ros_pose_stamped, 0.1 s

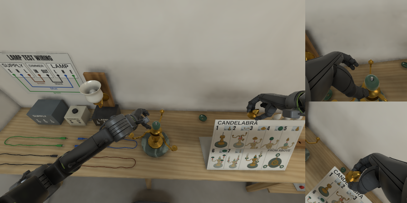R 420 -342 1206, -1 6 -100, 99 17 0, 18, tips 12 24 104, 20 56 105, 6 52 105, -8 36 47, -18 35 42. L 459 42 1072, 15 -54 -83, -96 -27 1, 58, tips 12 -4 105, 20 -74 105, 5 -74 106, -8 -34 55, -18 -32 50. Base. Head 3 49. Camera 131 2 1583, 66 3 -75, 5 -100 0
right_pose: {position: {x: 0.4199, y: -0.3416, z: 1.2062}, orientation: {x: -0.643, y: -0.765, z: -0.021, w: 0.023}}
right_gripper: {position: 0.0176}
right_thumb: {thumb_x: 0.0120, thumb_y: 0.0236, thumb_z: 0.1044}
right_index: {index_x: 0.0201, index_y: 0.0558, index_z: 0.1047}
right_middle: {middle_x: 0.0056, middle_y: 0.0519, middle_z: 0.1046}
right_ring: {ring_x: -0.0083, ring_y: 0.0357, ring_z: 0.0467}
right_little: {little_x: -0.0184, little_y: 0.0348, little_z: 0.0423}
left_pose: {position: {x: 0.4595, y: 0.0416, z: 1.0722}, orientation: {x: 0.764, y: -0.575, z: 0.230, w: 0.179}}
left_gripper: {position: 0.0576}
left_thumb: {thumb_x: 0.0123, thumb_y: -0.0041, thumb_z: 0.1047}
left_index: {index_x: 0.0202, index_y: -0.0742, index_z: 0.1054}
left_middle: {middle_x: 0.0051, middle_y: -0.0744, middle_z: 0.1057}
left_ring: {ring_x: -0.0084, ring_y: -0.0339, ring_z: 0.0552}
left_little: {little_x: -0.0182, little_y: -0.0324, little_z: 0.0500}
base: {forward: 0.0000, left: 0.0000, turn_left: 0.000}
head: {pan: 0.051, tilt: 0.850}

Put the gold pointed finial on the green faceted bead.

right_pose: {position: {x: 0.4199, y: -0.3418, z: 1.2064}, orientation: {x: -0.643, y: -0.765, z: -0.021, w: 0.023}}
right_gripper: {position: 0.0029}
right_thumb: {thumb_x: 0.0148, thumb_y: 0.0445, thumb_z: 0.0975}
right_index: {index_x: 0.0178, index_y: 0.0424, index_z: 0.1001}
right_middle: {middle_x: 0.0052, middle_y: 0.0447, middle_z: 0.1015}
right_ring: {ring_x: -0.0084, ring_y: 0.0359, ring_z: 0.0465}
right_little: {little_x: -0.0181, little_y: 0.0348, little_z: 0.0422}
left_pose: {position: {x: 0.4577, y: 0.0470, z: 1.0811}, orientation: {x: 0.764, y: -0.576, z: 0.229, w: 0.179}}
left_gripper: {position: 0.0577}
left_thumb: {thumb_x: 0.0124, thumb_y: -0.0041, thumb_z: 0.1047}
left_index: {index_x: 0.0202, index_y: -0.0744, index_z: 0.1054}
left_middle: {middle_x: 0.0050, middle_y: -0.0746, middle_z: 0.1057}
left_ring: {ring_x: -0.0084, ring_y: -0.0339, ring_z: 0.0545}
left_little: {little_x: -0.0179, little_y: -0.0325, little_z: 0.0494}
base: {forward: 0.0000, left: 0.0001, turn_left: 0.000}
head: {pan: 0.049, tilt: 0.849}
